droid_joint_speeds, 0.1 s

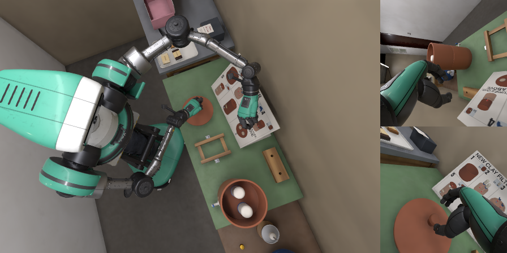R joints 47 -5 -86 86 20 -43 27, 299 316 86, 10 27 -96, 32 90 29, 52, tips 15 13 124, 24 80 125, 6 81 125, -10 40 66, -21 39 59. L joints 108 62 -100 81 135 -59 -107, 593 264 334, 57 -13 -81, 21 98 0, 31, tips 15 -24 124, 24 -70 125, 7 -69 125, -10 -40 66, -22 -39 59. Torso joints 277. Base. Camera 501 -15 1191, -16 19 -97, 93 37 -9

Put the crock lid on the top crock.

[-0.06, 0.00, -0.04, -0.17, -0.03, 0.18, -0.04, 0.49, -0.001, 0.024, -0.001, -0.008, -0.021, 0.001, -0.008, -0.016, 0.004, 0.000, 0.000, 0.000, 0.000, 0.000, 0.000, 0.00, -0.01, 0.00, -0.01, 0.00, 0.00, 0.00, 0.68, 0.000, 0.000, 0.000, 0.000, 0.000, 0.000, 0.000, 0.000, 0.000, 0.000, 0.000, 0.000, 0.000, 0.000, 0.000, 0.000, 0.000, 0.000, 0.00]
